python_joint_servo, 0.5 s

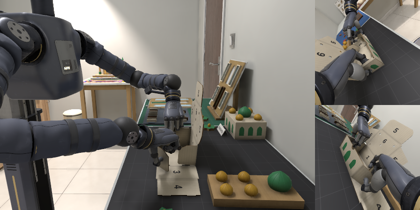R joints 32 59 -61 112 67 -20 -12, 481 -135 45, 25 32 -91, 55 73 40, 22, tips 16 21 107, 17 73 108, 6 43 74, -10 40 66, -21 39 59. L joints 49 34 -63 98 78 -63 -38, 479 42 43, 4 -3 -100, -4 100 -3, 3, tips 15 -38 123, 23 -57 123, 7 -56 122, -10 -44 55, -22 -41 51. Torso joints 677. Base. Camera 532 -797 378, -12 96 -24, 99 11 -2
right.servo_j([0.567, 1.031, -1.059, 1.959, 1.177, -0.341, -0.218])
right.gripper.move(0.022)
right.move_thumb(0.016, 0.021, 0.107)
right.move_index(0.017, 0.073, 0.108)
right.move_middle(0.006, 0.043, 0.074)
right.move_ring(-0.010, 0.040, 0.066)
right.move_little(-0.021, 0.039, 0.059)
left.servo_j([0.852, 0.588, -1.095, 1.704, 1.370, -1.093, -0.670])
left.gripper.move(0.003)
left.move_thumb(0.015, -0.038, 0.123)
left.move_index(0.023, -0.057, 0.123)
left.move_middle(0.007, -0.056, 0.122)
left.move_ring(-0.010, -0.044, 0.055)
left.move_little(-0.022, -0.041, 0.051)
torso.move(0.677)
base.move(0.000, 0.000, 0.000)

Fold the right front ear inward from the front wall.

right.servo_j([0.702, 0.839, -1.060, 1.712, 1.841, -0.640, -0.995])
right.move_thumb(0.017, 0.022, 0.106)
right.move_middle(0.007, 0.043, 0.075)
left.servo_j([0.834, 0.580, -1.101, 1.664, 1.388, -1.088, -0.693])
left.gripper.move(0.000)
left.move_thumb(0.020, -0.073, 0.104)
left.move_index(0.021, -0.045, 0.118)
left.move_middle(0.006, -0.044, 0.116)
left.move_ring(-0.010, -0.043, 0.056)
left.move_little(-0.021, -0.041, 0.051)
